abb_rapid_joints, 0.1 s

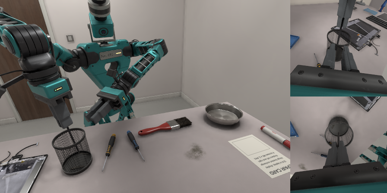R joints -28 130 15 87 -48 76 88, 445 -417 158, -1 8 -100, -99 -15 0, 5. L joints 95 -14 -109 69 -41 3 -37, 433 -334 125, 12 -93 -34, -99 -13 0, 20. Torso joints 140. Camera 846 -504 369, -64 65 -41, 73 68 -7
T_ROB_R: MoveAbsJ [-27.9,129.8,15.3,86.9,-48.5,76.3,88.0], vmax, fine, tool0;
T_ROB_R: g_MoveTo 4.9;
T_ROB_L: MoveAbsJ [95.4,-13.9,-109.3,69.1,-40.7,3.5,-37.2], vmax, fine, tool0;
T_ROB_L: g_MoveTo 20.0;
Set_torso [140.2];

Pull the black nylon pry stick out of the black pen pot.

T_ROB_R: MoveAbsJ [-27.2,130.4,15.6,88.0,-48.0,76.3,89.2], vmax, fine, tool0;
T_ROB_R: g_MoveTo 0.0;
